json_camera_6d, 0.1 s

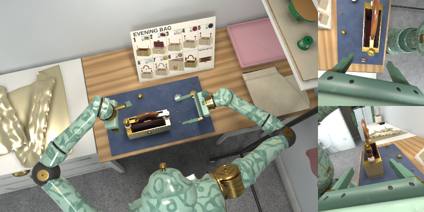R 107 26 1277, -92 31 23, -23 -92 31, 104. L -168 63 1183, 22 28 94, 9 95 -30, 95. Base. Camera 1386, 0 -31 -95
{"right": {"position": [0.107, 0.026, 1.277], "rotation": [-0.312, -0.226, -0.923, -0.234, -0.923, 0.305], "gripper": 0.104}, "left": {"position": [-0.168, 0.063, 1.183], "rotation": [0.972, -0.148, -0.185, 0.087, 0.949, -0.302], "gripper": 0.095}, "base": [0.000, 0.000, 0.000]}

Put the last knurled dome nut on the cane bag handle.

{"right": {"position": [0.107, 0.025, 1.277], "rotation": [-0.312, -0.226, -0.923, -0.234, -0.923, 0.305], "gripper": 0.104}, "left": {"position": [-0.182, 0.066, 1.183], "rotation": [0.920, -0.206, -0.333, 0.107, 0.950, -0.293], "gripper": 0.110}, "base": [0.000, 0.000, 0.000]}
